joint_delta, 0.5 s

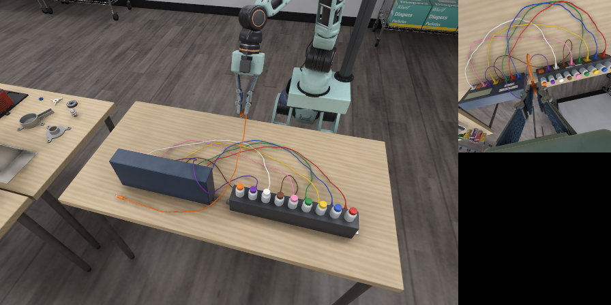R joints 11 1 -29 109 18 53 -49, 433 -243 333, 38 -1 -92, 0 100 -1, 11. Torso joints 330. Base. Camera 1142 -84 936, -63 -19 -75, -26 97 -3

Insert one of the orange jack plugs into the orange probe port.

R486543523626519369487489 B500500500
